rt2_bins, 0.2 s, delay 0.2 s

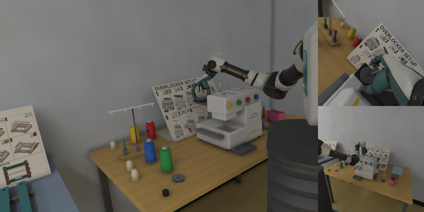R 519 -561 980, -1 0 -100, 96 -27 -1, 69, tips 15 5 125, 24 88 126, 6 89 126, -10 41 62, -22 40 56. Base. Camera 145 688 1277, 44 -86 -25, -90 -43 -10

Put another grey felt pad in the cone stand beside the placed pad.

0 128 128 132 128 128 128 76 128 128 128 128 128 128 128 128 128 128 128 128 129 128 129 128 128 128
